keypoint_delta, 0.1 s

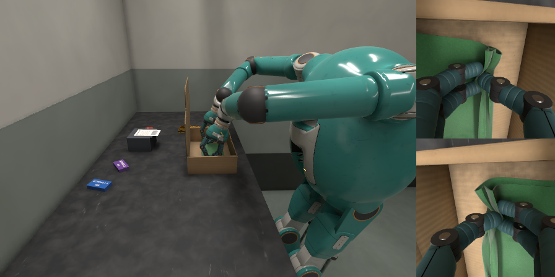R -15 449 972, -38 93 -1, 92 38 5, 0, tips 0 8 140, 12 20 146, -12 20 146. L -1 451 799, -37 93 -2, -93 -37 -3, 0, tips 0 0 141, 12 -11 146, -12 -10 146. Base. Camera 495, 0 42 91, 100 -1 0

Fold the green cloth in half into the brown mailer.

R496511501489495497488497497t500497500i500495498m500495498 L496511500489495500488497500t500501500i500505498m500504498 B500500500
